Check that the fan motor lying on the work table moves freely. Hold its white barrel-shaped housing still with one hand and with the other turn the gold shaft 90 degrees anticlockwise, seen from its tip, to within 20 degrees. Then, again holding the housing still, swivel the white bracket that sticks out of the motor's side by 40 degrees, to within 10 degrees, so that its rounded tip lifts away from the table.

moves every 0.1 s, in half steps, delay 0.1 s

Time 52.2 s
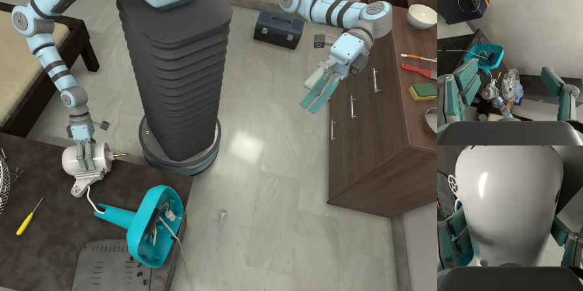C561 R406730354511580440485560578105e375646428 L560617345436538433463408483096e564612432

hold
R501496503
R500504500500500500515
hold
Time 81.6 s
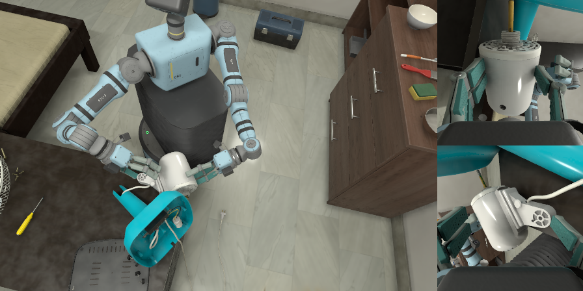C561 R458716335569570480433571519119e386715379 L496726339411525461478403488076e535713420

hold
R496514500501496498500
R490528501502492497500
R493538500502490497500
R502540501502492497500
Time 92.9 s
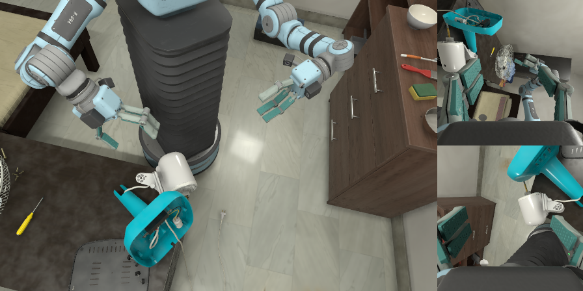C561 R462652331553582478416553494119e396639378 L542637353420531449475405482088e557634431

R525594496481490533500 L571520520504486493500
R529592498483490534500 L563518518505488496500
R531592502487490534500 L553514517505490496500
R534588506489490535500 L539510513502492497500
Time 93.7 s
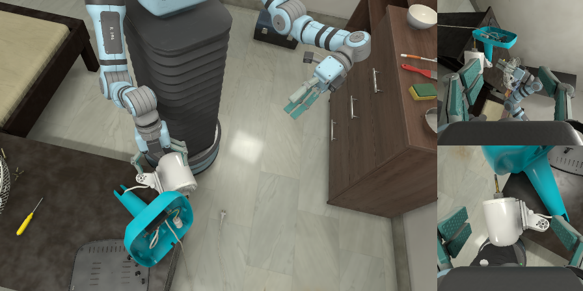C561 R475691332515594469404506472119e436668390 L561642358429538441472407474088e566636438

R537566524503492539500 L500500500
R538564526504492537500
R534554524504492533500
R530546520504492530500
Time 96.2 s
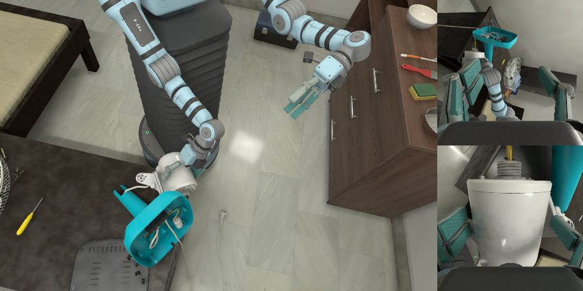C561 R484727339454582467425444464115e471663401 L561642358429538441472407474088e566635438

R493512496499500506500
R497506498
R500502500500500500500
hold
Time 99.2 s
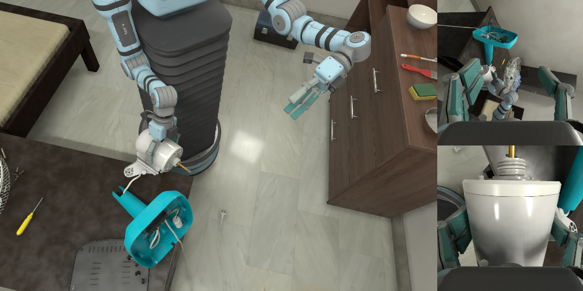C561 R467718359491595469448469421106e443682424 L561642358429538441472407474088e566635438

R460496530494472503500
R457496531494472503500
R457496531494474503500
R457496526494474503500
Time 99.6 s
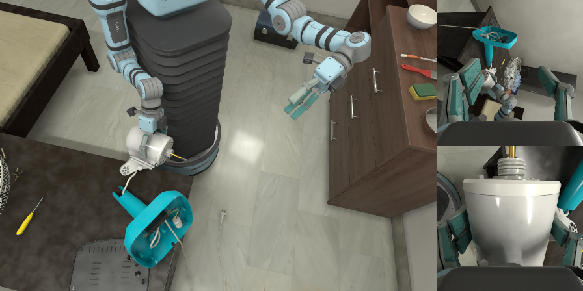C561 R459719365496593464467465412106e430683432 L561642358429538441472408474088e566635438

R459494523494478503500
R468494519495482501500
R478492515496486500500
R488490509
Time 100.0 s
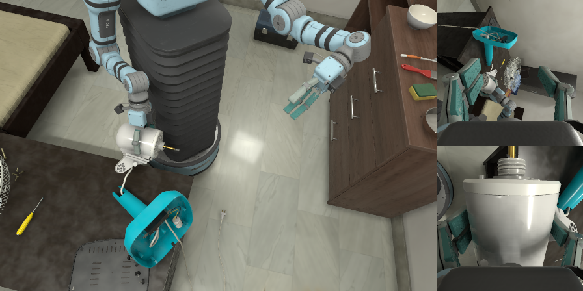C561 R451720369501592460482461410106e415681438 L561642358429538441472408474088e566635438

hold
hold
hold
hold
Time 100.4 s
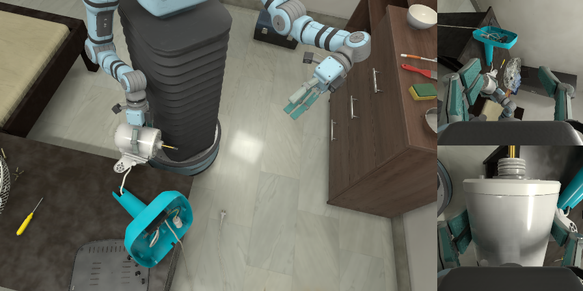C561 R450720369501592460484461409106e412680438 L561642358429538441472408474088e566636438

hold
hold
R500488507
hold
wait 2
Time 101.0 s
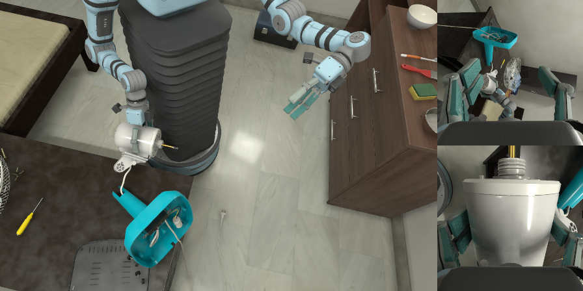C561 R450719370501592460484461409106e412680438 L561642358429538441472408474088e566636438

R485492505494496499500
R469494505491490499500
R450498506488486500500
R438500503488482500500
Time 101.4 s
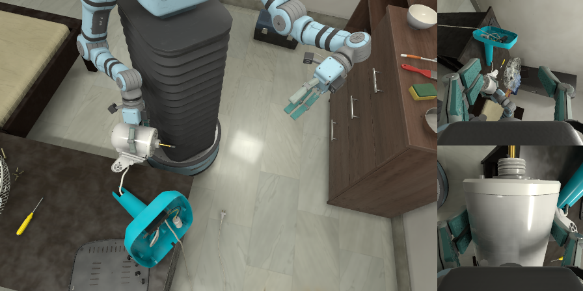C561 R446720370504590457488457410106e405677439 L561643358429538441472407474088e566635438

R434500499488480500500
R435498493490480501500
R437498485492482502500
R439496481492482502500
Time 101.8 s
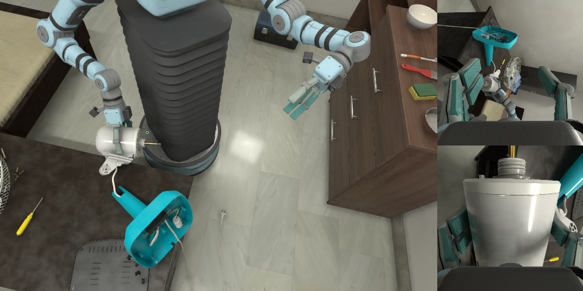C561 R432722368512586451501451413106e382662435 L561642358429538441472408474088e566635438

R442494476492482502500
R444494472494482503500
R446494466494482503500
R448494466496482502500
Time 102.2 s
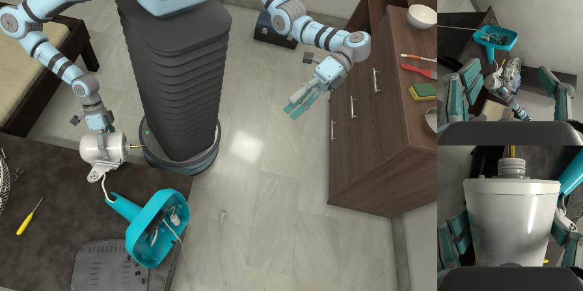C561 R420723362519584449513447417106e369644422 L561642358429538441472408474088e566636438

R453492466498486503500
R461492468498490503500
R470492471497490501500
R480492479497494501500
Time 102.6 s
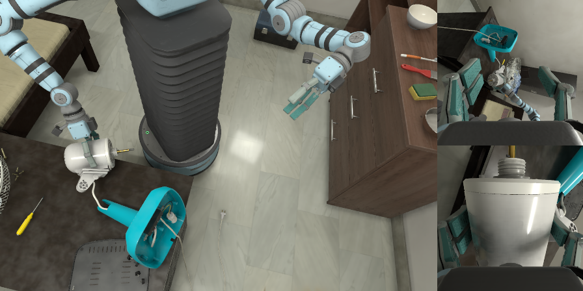C561 R410723354525584451523446419106e367630410 L561642358429538441472408474088e566636438

R490494490
R497494498497500501500
R502494501
hold
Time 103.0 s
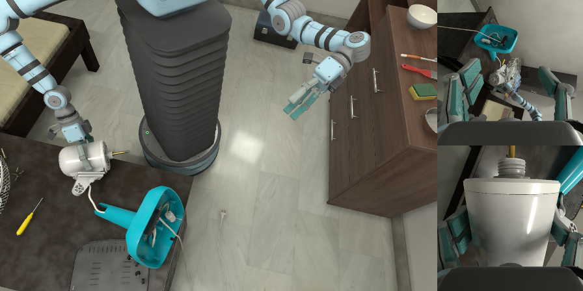C561 R408723352525584451526446420106e367627406 L561642358429538441472408474088e566636438

hold
R498498492498496499500
R489500482498492499500
R485500478500492500500
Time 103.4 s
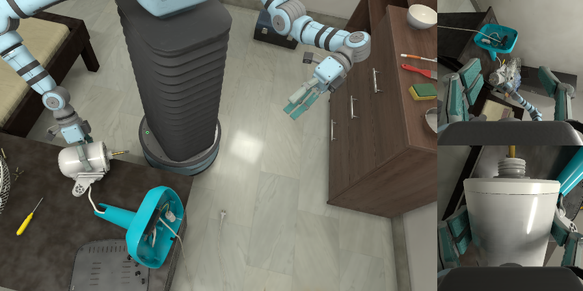C561 R407723350527584452528446421106e367627406 L561642358429538441472408474088e566636438

R488498477498492499500
R491496479497494498500
R490498481497494498500
R490498481498494499500
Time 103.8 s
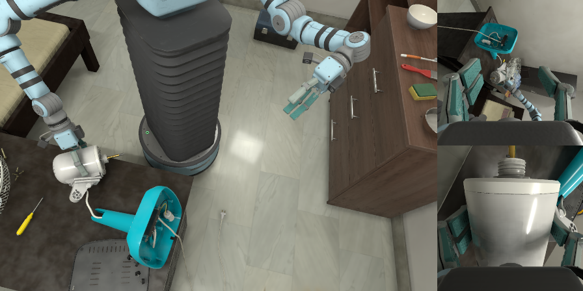C561 R404723346530584454533446423106e368628406 L561642358429538441472408474088e566636438

R489496480497494501500
R484496475497492501500
R482496471497490498500
R480496463495488497500
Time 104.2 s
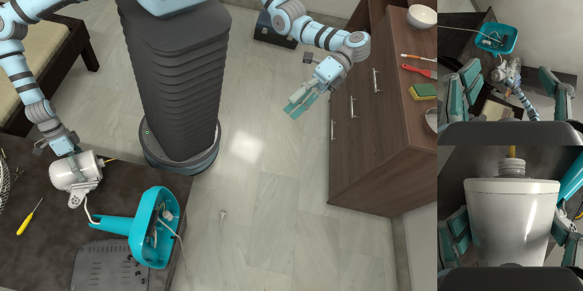C561 R402724341533584456538446425106e369633407 L561642358429538441472408474088e566636438

R476496454494486499500
R478498450494486499500
R484500452492488498500
R491500460492492498500
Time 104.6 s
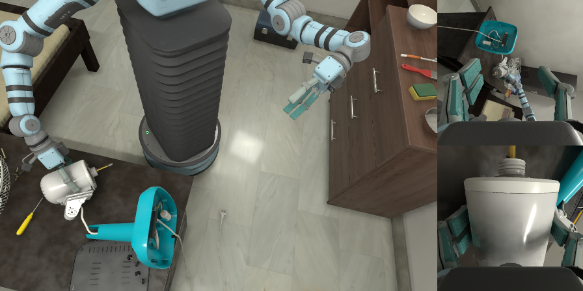C561 R398726331540582459546443432106e375644406 L561642358429538441472408474088e566636438

R495498472494496499500
R498494487
R498492499
hold
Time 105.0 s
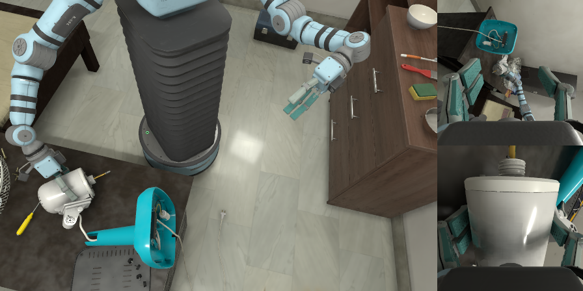C561 R397728325542580458547441435106e382651401 L561642358429538441472408474088e566636438

hold
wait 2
R501488503
hold
R501488503
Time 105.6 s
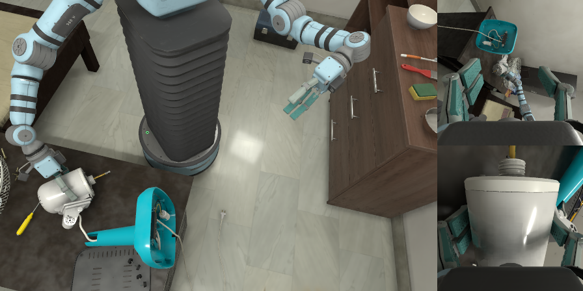C561 R397728325542580458547441435105e382651401 L561642358429538441472408474088e566636438

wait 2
R499496509498498499500
R496500514
R496502514498500496500
R499502509
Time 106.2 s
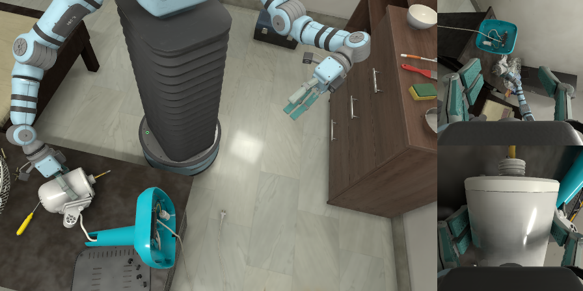C561 R397729326542580457548440436105e382651402 L561642358429538441472408474088e566636438

hold
hold
hold
hold
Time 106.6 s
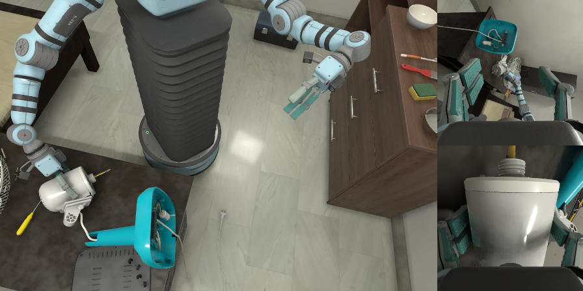C561 R397729327544579457547439436106e382652402 L561642358429538441472408474088e566636438

R498496503
R501500503499498502511
hold
hold
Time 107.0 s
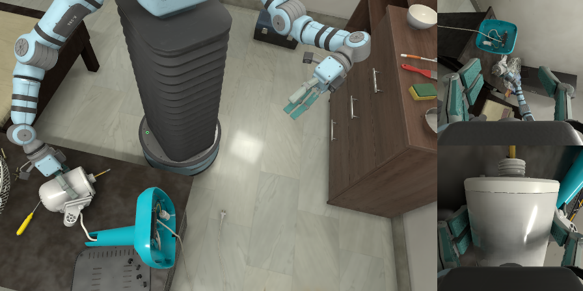C561 R397729327544579458547439436106e382652402 L561642358429538441472408474088e566636438

hold
R498500499
hold
hold
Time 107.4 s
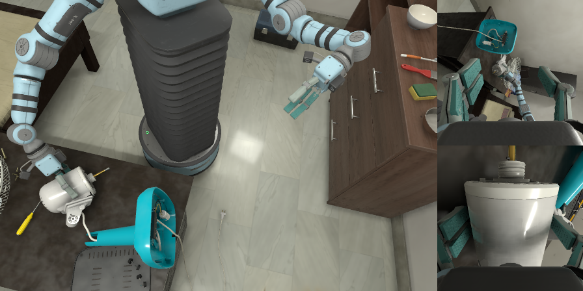C561 R397729327544579457548439436117e382652402 L561642358429538441472407474088e566636438

hold
hold
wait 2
R500502500
hold
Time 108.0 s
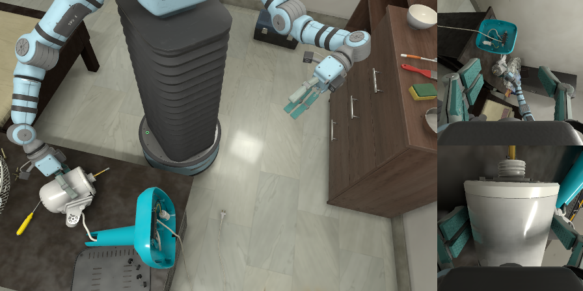C561 R397729327544579457548439436117e382652402 L561642358429538441472407474088e566636438

hold
hold
R498492503506502506500
R498482508512504511500
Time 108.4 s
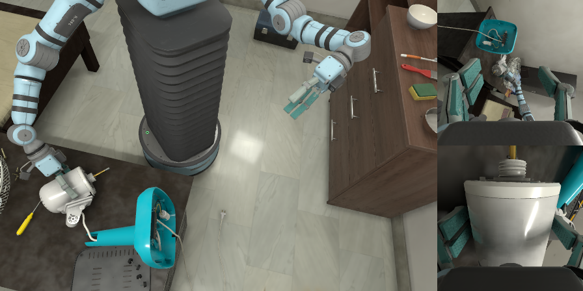C561 R396730327543580458548440436117e383652401 L561642358429538441472407474088e566636438

R500472512518504517500
R501468514520504521500
R505466515520504525500
R511466513521504528500
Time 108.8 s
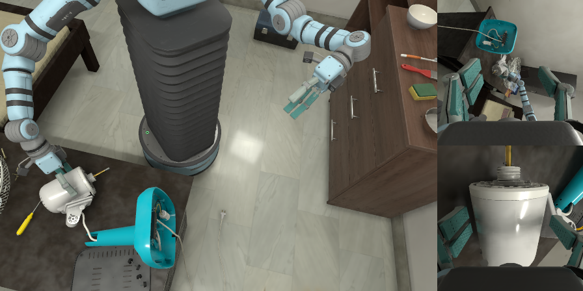C561 R396724330530590467553456427117e377645402 L561642358429538441472407474088e566635438

R514466512521504528500
R516466509518502529500
R517468507514502531500
R519468507512504532500
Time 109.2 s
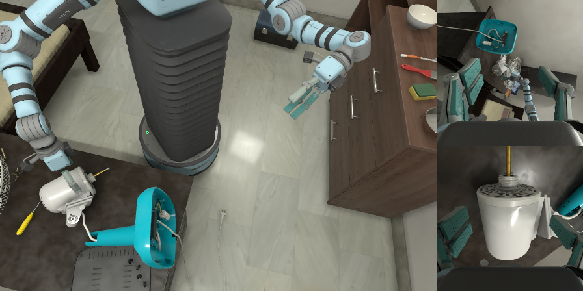C561 R399716332508597479558478422117e376640398 L561642358429538441472408474088e566636438

R522466506507504532500
R525466505504502533500
R525466505501502535500
R523466504496502535500
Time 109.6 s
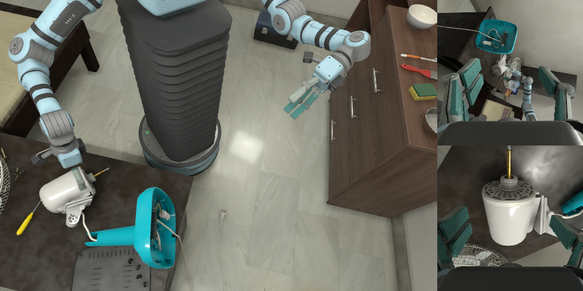C561 R404709333484597483559495420117e383647396 L561642358429538441472408474088e566636438

R522468506494500531500
R520472505494500527500
R517478503496500523500
R512484503496500519500
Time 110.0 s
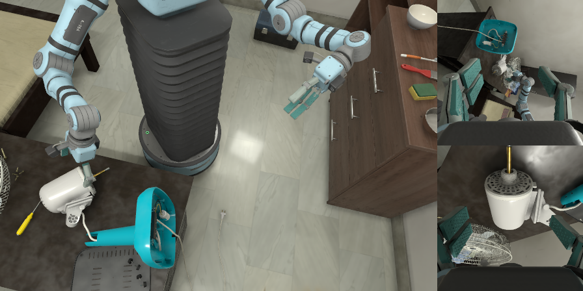C561 R408702334464591478559504419117e393657395 L561642358429538441472408474088e566636438

R507492504
hold
hold
hold
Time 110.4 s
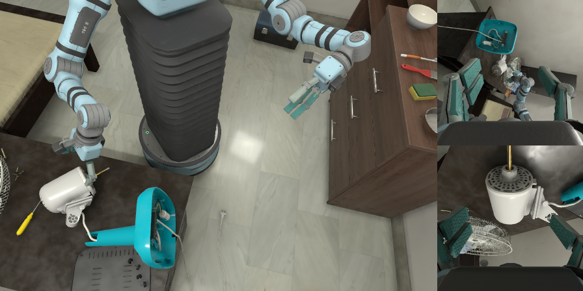C561 R410700334459588477559506419117e398661395 L561642358429538441472407474088e566636438

R496508500504502493500
R490518497505502484500
R482528494507500476500
R478532494508498470500
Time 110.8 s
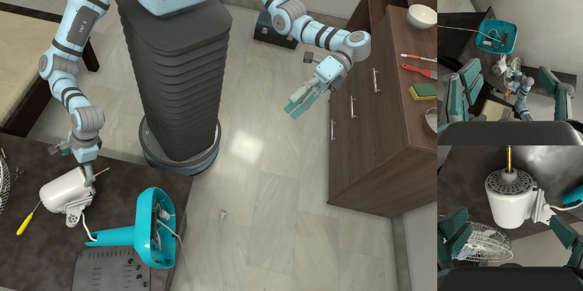C561 R408703334465591479558504419117e396659395 L561642358429538441472407474088e566636438

R477532496507498465500
R477532496504500465500
R477532496502498464500
R480530495498498464500
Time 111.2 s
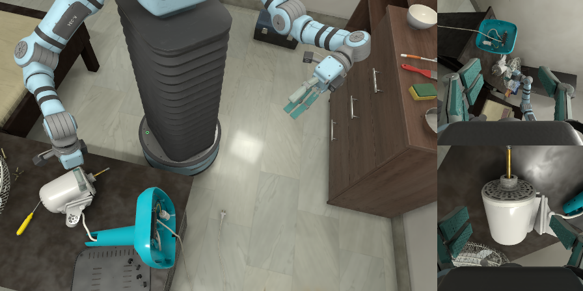C561 R403711333487598484559494419117e385650395 L561642358429538441472407474088e566636438

R481528493492498465500
R480528495488496468500
R481528493486496469500
R483528490483496469500
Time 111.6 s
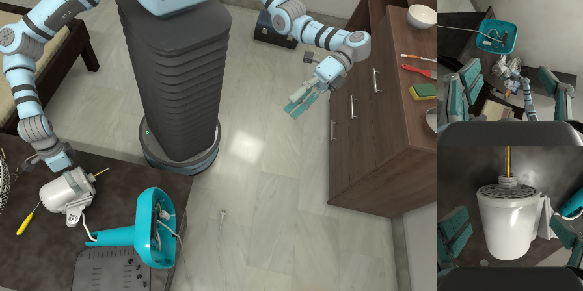C561 R399718332512597479557476421117e378642398 L561642358429538441472407474088e566636438

R486530488482496471500
R489532487481496473496
R493534484477498475500
R497534485475498479500
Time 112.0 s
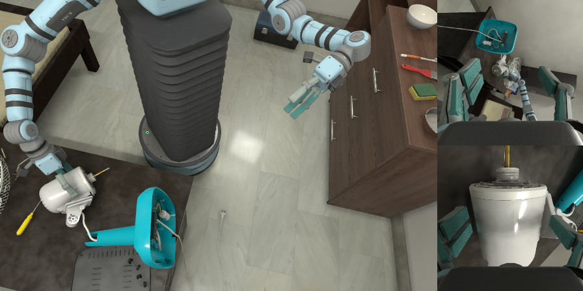C561 R396725329533589468552454428114e378644401 L561642358429538441472407474088e566636438

R500526488480500486500
R502516492486502492500
R502508497
R500504500497500501500
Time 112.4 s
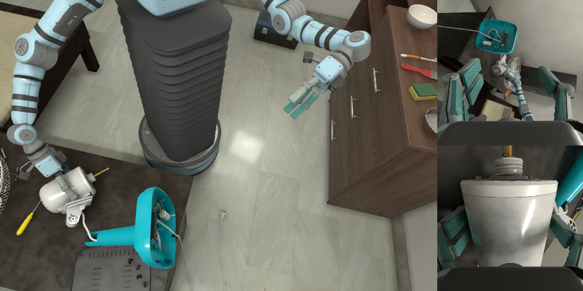C561 R396730327542580457546441434113e382651402 L561642358429538441472408474088e566636438

hold
R500500500500500500460
R500500500500500500460
R500498500500500500460
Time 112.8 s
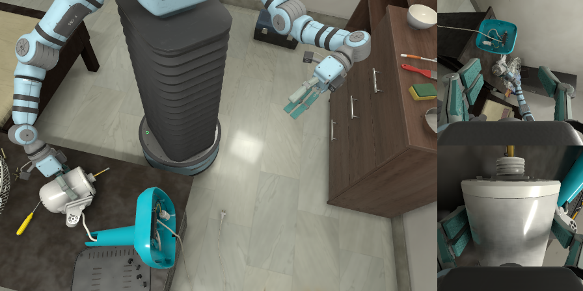C561 R396730327542580457547441435110e383652402 L561642358429538441472407474088e566636438

R500498500500500500460
R500498500500500500490
R500498500500500500490
R500498500500500500490
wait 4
R501486510502500501500
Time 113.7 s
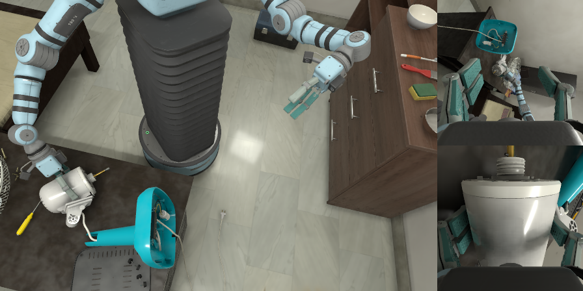C561 R396730327541580457547441434105e383652402 L561642358429538441472408474088e566636438

R506474522503502502500
R517468535503510502500
R530470548504518500500
R536476549505520499500
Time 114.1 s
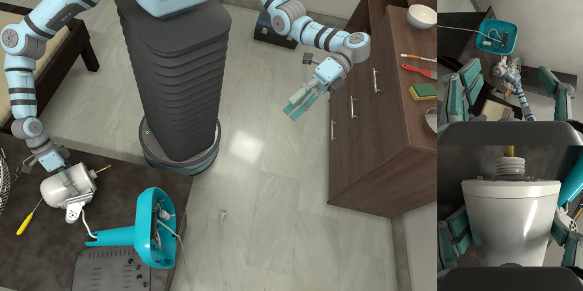C561 R398727331535583456544444430105e376646406 L560642357429538441472408474088e566635438

R533472542505518496500
R531476534503514495500
R530486531504512498500
R530488531504514498500
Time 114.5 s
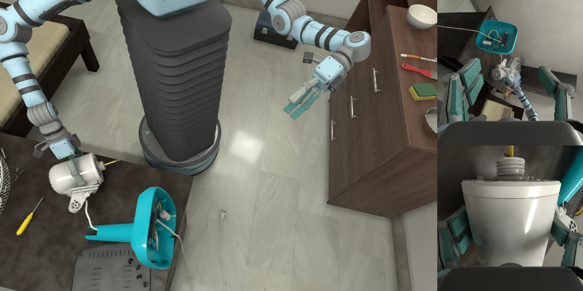C561 R403724339529584454534446423105e370636408 L561642358429538441472408474088e566635438

R533486535501514494500
R536486542502516497500
R540486546504520498500
R549486547504522498500
